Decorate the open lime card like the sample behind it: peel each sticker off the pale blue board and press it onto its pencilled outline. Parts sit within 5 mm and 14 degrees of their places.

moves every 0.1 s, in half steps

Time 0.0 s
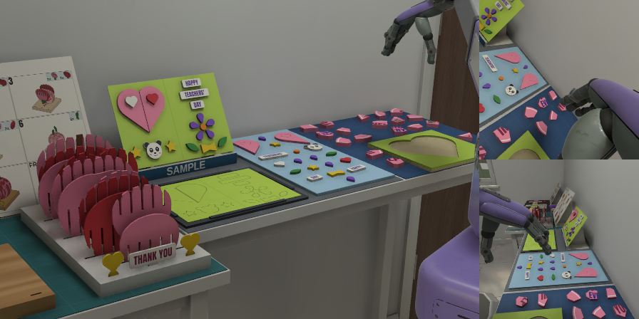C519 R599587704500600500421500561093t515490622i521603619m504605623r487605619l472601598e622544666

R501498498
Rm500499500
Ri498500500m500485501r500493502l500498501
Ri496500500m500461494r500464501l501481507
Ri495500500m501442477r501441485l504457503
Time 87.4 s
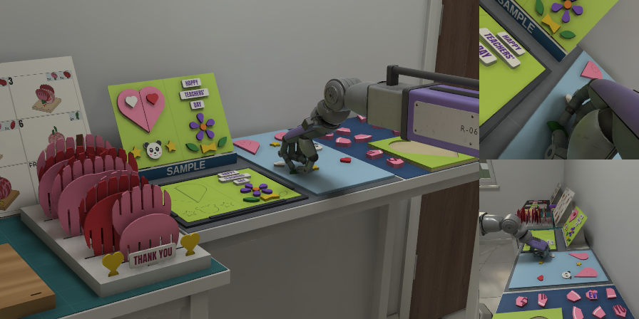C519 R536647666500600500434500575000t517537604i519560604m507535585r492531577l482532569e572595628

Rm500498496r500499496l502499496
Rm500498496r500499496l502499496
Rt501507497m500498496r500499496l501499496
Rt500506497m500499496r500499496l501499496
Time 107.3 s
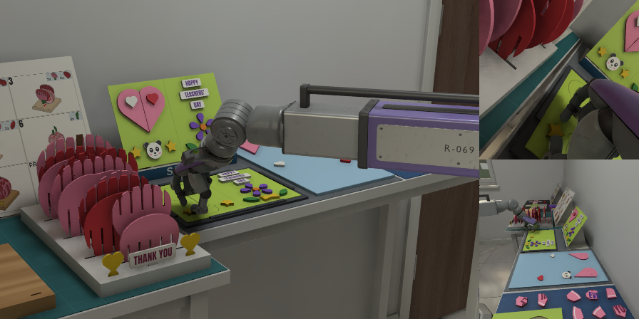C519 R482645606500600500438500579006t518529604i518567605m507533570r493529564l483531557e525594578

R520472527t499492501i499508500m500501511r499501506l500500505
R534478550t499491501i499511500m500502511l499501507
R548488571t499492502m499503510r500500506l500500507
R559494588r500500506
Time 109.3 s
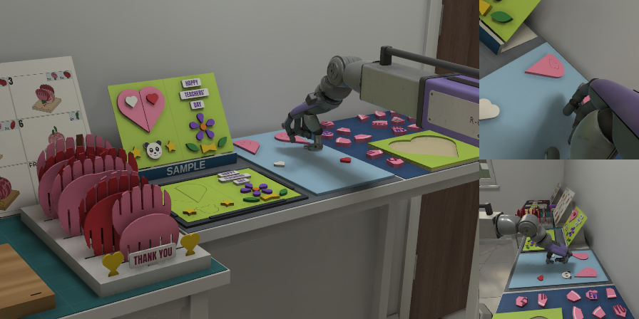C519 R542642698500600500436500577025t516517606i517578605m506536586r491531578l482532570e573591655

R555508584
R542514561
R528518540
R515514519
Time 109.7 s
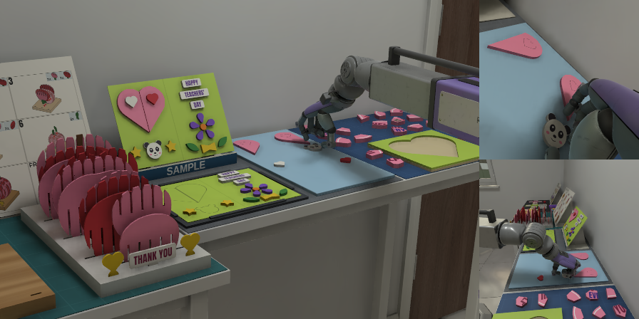C519 R549645710500600500436500577025t516517606i517578605m506536586r491531578l482532570e580593667

hold
hold
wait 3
R499496497
hold
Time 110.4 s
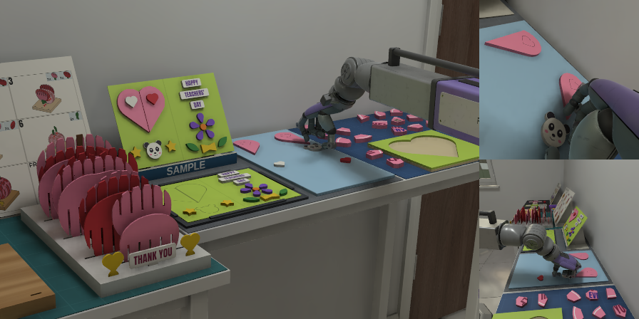C519 R550645710500600500437500577025t516517606i517578605m506536586r491531578l482532570e580594668

hold
hold
R501506498t501503499i500497500
R503514499499500502500t501504498i500495500
R503512499t501504498
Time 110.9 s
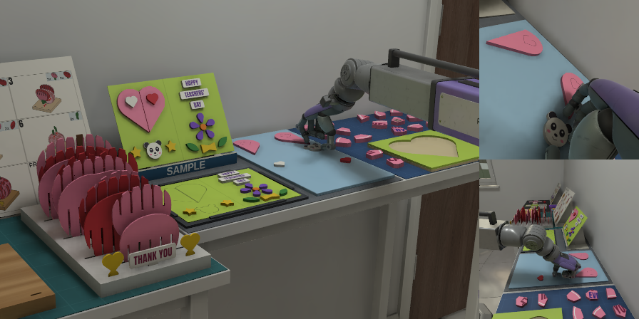C519 R549646710500600500437500577022t516519606i517576605m506536586r491531578l482532570e580595668

R502504501t500504498i500495500
R500500500t501505499i501495500
Rt501505499i500501500
Rt501503500i500501500
Ri500496499r500500499l501500500
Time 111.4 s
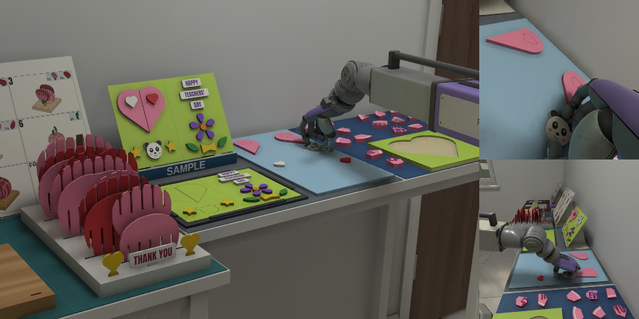C519 R550647710500600500437500577016t517524604i517574605m506536586r491531578l482532570e581596668

Rt500504499i501493498m500499496r501499496l501499497
Ri501492498m500498496l502499496
R501500498t500505498m500498496r500499496
Rt500504499i500496499m500498496r500499496l501499496
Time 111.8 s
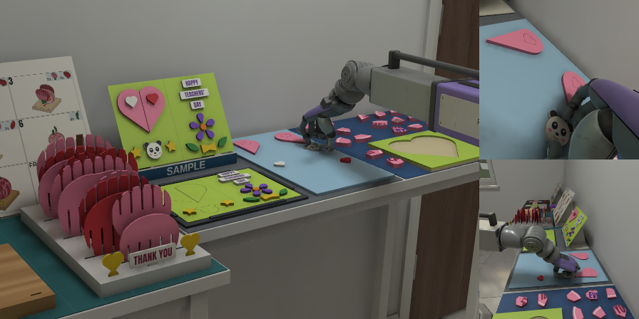C519 R549647710500600500437500577014t517524604i517571604m506534582r492530575l483531567e581595668

Rt501505498i501496499m500499496r500499496
Rt501506498i501495499m500499496r500499496l501500497
Rt501507498i501494499m500499496r500499496l501500497
R501498498t500508498i501493498m501499496r500499496l501500497
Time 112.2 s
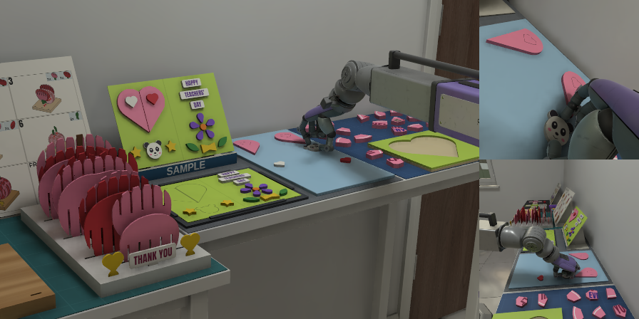C519 R549647710500600500437500577013t517524605i518570604m506533577r492529571l483531562e581595668

R501492498
R497482494t500509496i501491497m500500496r500499496l501500497
R491474484
R480472465m500500497r500500496l501500498
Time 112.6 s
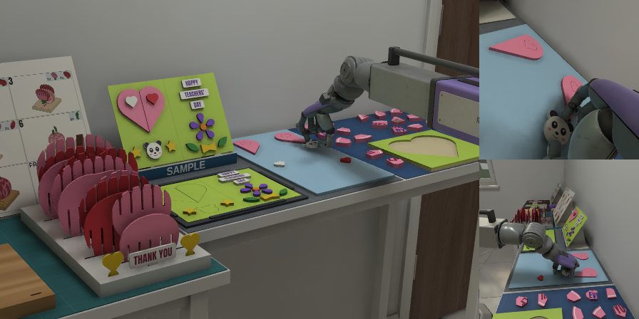C519 R548644708500600500437500577012t517525604i517571605m507533573r492528567l483530559e580593667

R468478442t500508497m500500497l500501498
R456486422
R449492409i502490496m500500498r500500497
R446496405500502500500
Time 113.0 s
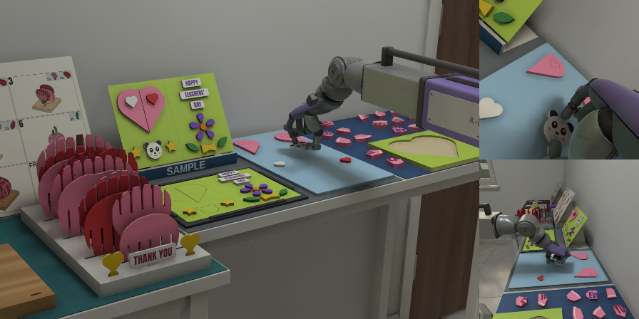C519 R539641692500600500437500577012t517525604i517571605m507533570r492529565l483531557e574591654

R443498404
R445498404
R444498402
R444498402
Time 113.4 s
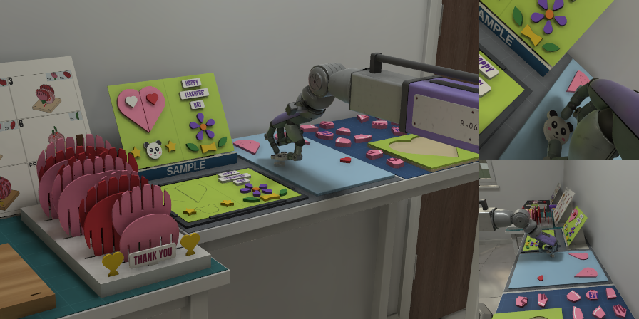C519 R527641673500600500437500578012t517525604i518571605m507532570r492528564l483531557e565590636

R445498404500502500500
R445498404
R445500404
R445500404
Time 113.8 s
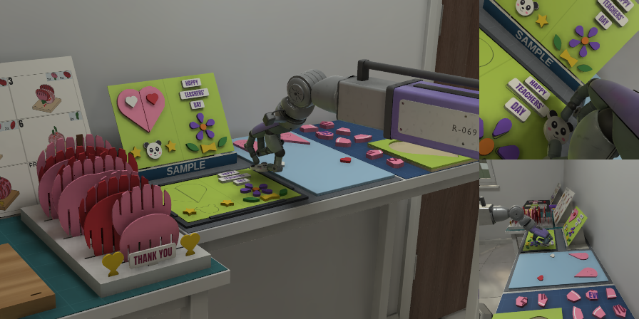C519 R516641654500600501438500579012t517525604i518571605m507532570r492528564l483531557e556591619

R446498403
R446498403499502502500
R443498404
R443498404
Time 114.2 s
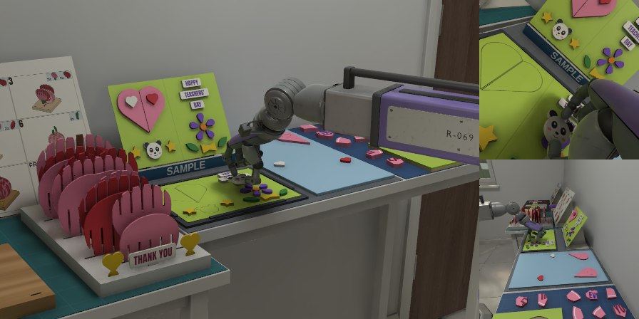C519 R504641634500600501439499579012t517525604i518571605m507532570r492528564l483531557e547591602

R445498404
R448500406
R452504415
R462510432
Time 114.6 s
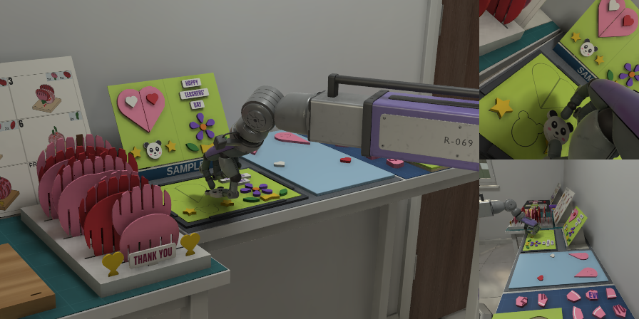C519 R494642616500600501439499579012t517525604i518571605m507532570r492528564l483531557e538591587

R474516452498502499500
R486518472
R495518488
R499514497
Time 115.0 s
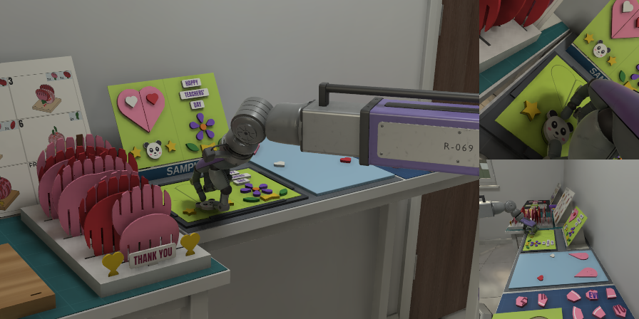C519 R491646611500600500440500580012t517525604i518571605m507532570r492528564l483531557e534594581

R501512503
R502510501
hold
hold
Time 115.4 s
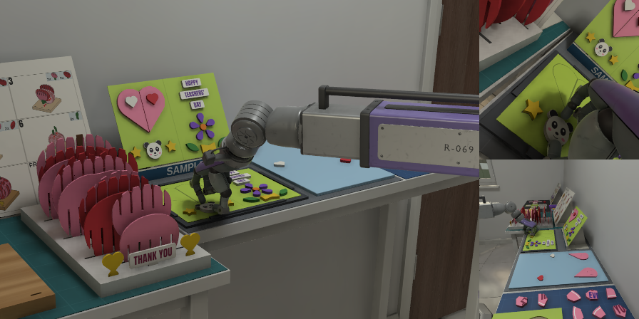C519 R491647611500600500440500580013t517524604i518571605m507532570r492528564l483531557e534595582

Rt500504499i501495498
Rt500500501i500499500r500500501
R504500502t500499500i500501500r500500501
R502494501r500500499
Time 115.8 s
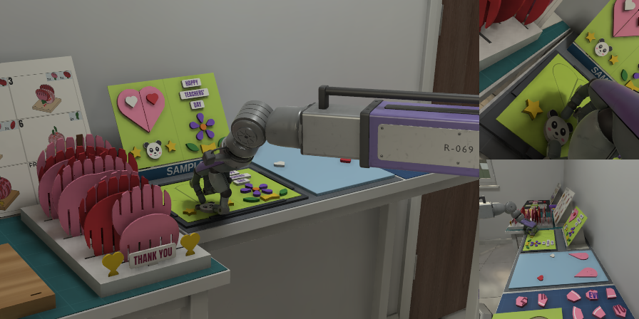C519 R491647611500600500440500580013t517524605i518571604m507532570r492528565l483531557e534595582

R502486501t500498500i500502501r500500499
R504476502500498500500t500497500i500503500m500500503r500500502l500500502
R509472512500494500500t499495502i499506501m500502508l500500508
R515470526499488502500t498492503i498509504m500501511r499502509l500500506
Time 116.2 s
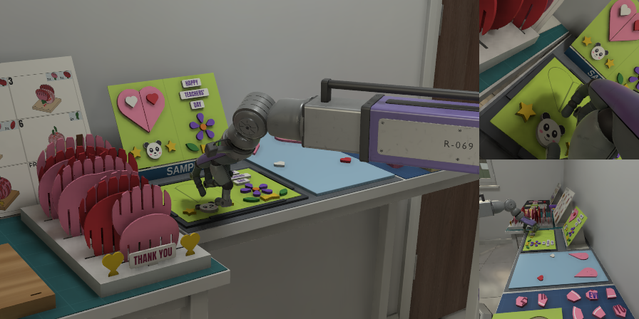C519 R492643613500600500438500578019t517520605i517575605m507533575r493528567l483531561e534592583

R526474548499478502500t498492504m500502511l500501508
R538478568500470500500m499502508r499501504l500501505
R548484585500462500500m499502506r500501503l499501504
R551488595500458500500i499501501m500502504r500501503
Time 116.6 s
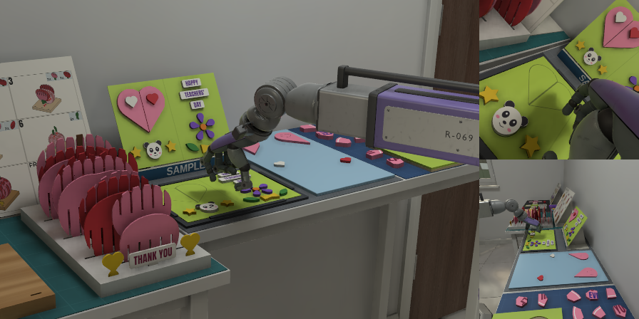C519 R499639627500600500422500563030t516513609i516581609m506535585r492530574l482532566e543589596

R554492599500456500500m500501502l500501502
R552496598502456501500r499501503l501500504
R554498597502456501500
R554500597500456500500r500500501l500500502
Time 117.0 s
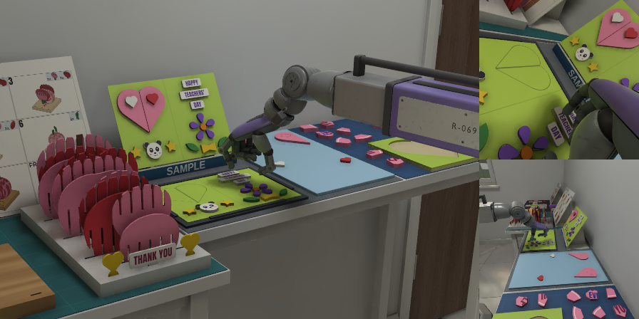C519 R509639646500600500407500537031t515513609i515582610m506536586r491532578l482532570e553588619

R554498599500454500500l500500501
R552498598500454500500
R554498599500456500500
R553500596500456500500
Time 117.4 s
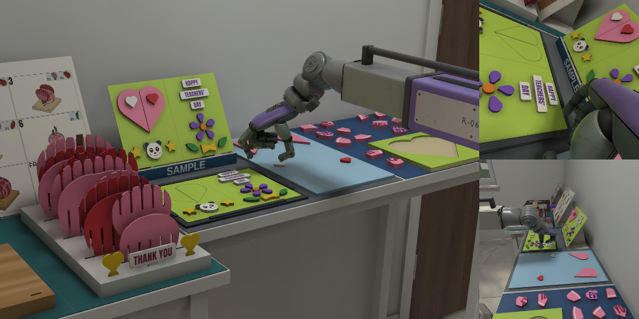C519 R520638666500600499400500506031t515513609i515582610m506536586r492531578l482532570e562588644

R553500596500456500500
R553498596501456498500
R553498596501456498500
R551498595500456500500
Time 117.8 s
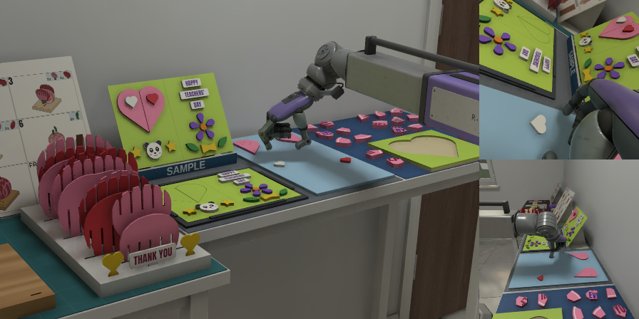C519 R530639685500600500403500475031t515513609i515582610m506536586r492531578l482532570e567588670

R548498589500460500500
R542498579500464500500
R532498558501472498500
R522498539501482498500
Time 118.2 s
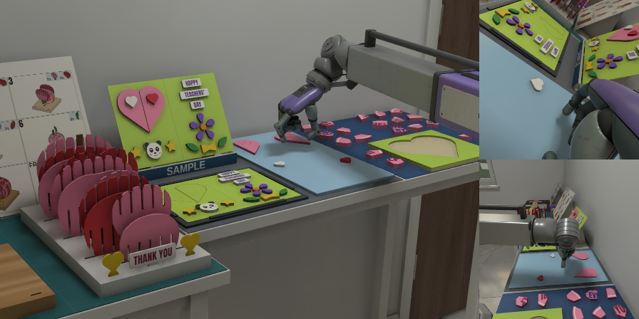C519 R538639700500600499411500454031t515513609i515582610m506536586r492531578l482532570e571588692

R511498517500492500500
R506498506
hold
hold
hold
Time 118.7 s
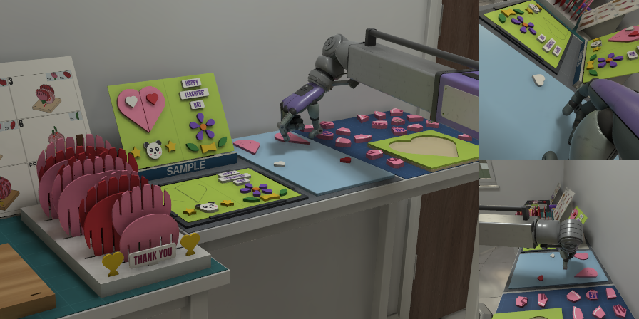C519 R539639701500600499412499452031t515513609i515582610m506536586r492531578l482532570e572588695

B503497500
B512489500
B524478500
R500504504500500500500 B533469500
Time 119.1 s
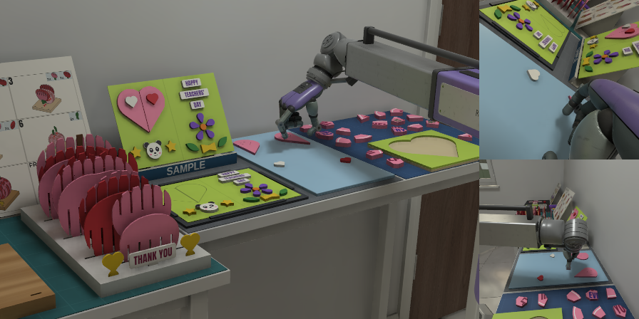C519 R538638707500600500412500452031t515513609i515582610m506536586r492531578l482532570e570588701

B537465500
B535467500
B528474500
B517485500
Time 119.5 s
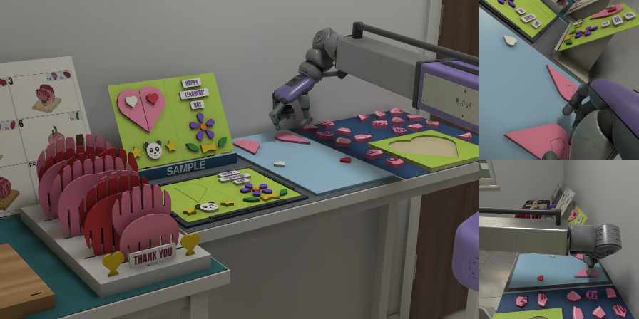C519 R534639727500600499412499452031t515513609i515582610m506536586r492531578l482532570e567588721

hold
hold
hold
hold
